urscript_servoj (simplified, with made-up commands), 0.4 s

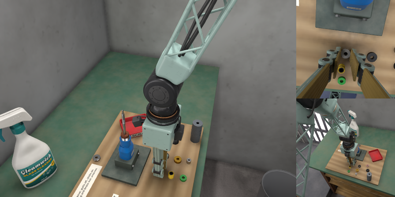R joints 2 37 121 0 22 -1, 676 -18 49, 0 0 -100, 0 -100 0, 24. Torso joints 148. Camera 555 454 727, 25 -74 -62, -95 -32 0
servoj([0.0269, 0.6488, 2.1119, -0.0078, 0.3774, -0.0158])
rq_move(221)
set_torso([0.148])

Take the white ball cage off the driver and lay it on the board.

servoj([0.0265, 0.6513, 2.1114, -0.0093, 0.3778, -0.0139])
rq_move(193)
